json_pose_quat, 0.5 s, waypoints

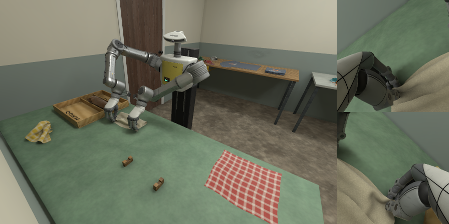R 712 -56 836, 1 0 -100, 97 23 1, 0, tips 18 46 133, 25 59 135, 6 58 134, -12 54 132. L 686 125 836, 0 0 -100, -99 -15 0, 0, tips 18 -45 132, 26 -58 135, 6 -58 134, -12 -54 131. Base. Camera 1196 766 1410, -70 -52 -50, -61 79 3
{"right": {"position": [0.712, -0.056, 0.836], "rotation": [0.002, 0.622, 0.783, 0.003], "gripper": 0.000, "thumb": [0.018, 0.046, 0.133], "index": [0.025, 0.059, 0.135], "middle": [0.006, 0.058, 0.134], "ring": [-0.012, 0.054, 0.132]}, "left": {"position": [0.686, 0.125, 0.836], "rotation": [0.000, -0.758, 0.652, -0.003], "gripper": 0.000, "thumb": [0.018, -0.045, 0.132], "index": [0.026, -0.058, 0.135], "middle": [0.006, -0.058, 0.134], "ring": [-0.012, -0.054, 0.131]}, "base": [0.000, 0.000, 0.000]}

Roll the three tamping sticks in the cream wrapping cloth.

{"right": {"position": [0.703, -0.058, 0.851], "rotation": [0.010, 0.618, 0.786, 0.011], "thumb": [0.021, 0.073, 0.120], "index": [0.022, 0.043, 0.128], "middle": [0.006, 0.051, 0.131]}, "left": {"position": [0.676, 0.124, 0.851], "rotation": [0.011, -0.755, 0.655, -0.009], "thumb": [0.020, -0.071, 0.120], "index": [0.022, -0.042, 0.128], "middle": [0.006, -0.050, 0.131], "ring": [-0.012, -0.053, 0.131]}}
